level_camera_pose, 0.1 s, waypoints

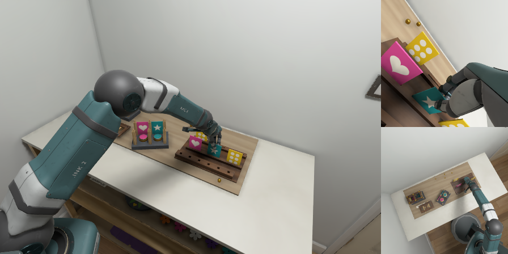R 139 637 682, 19 98 -10, 46 0 89, 0, tips 15 40 124, 23 53 125, 6 53 125. Base. Camera 724, 3 62 79, 100 -4 0
R535659420519598490546500589000t500500500i500500500m500500500 B500500500

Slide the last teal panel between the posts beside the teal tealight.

R535653421519598490547500588000t501508497i499497499m500496498
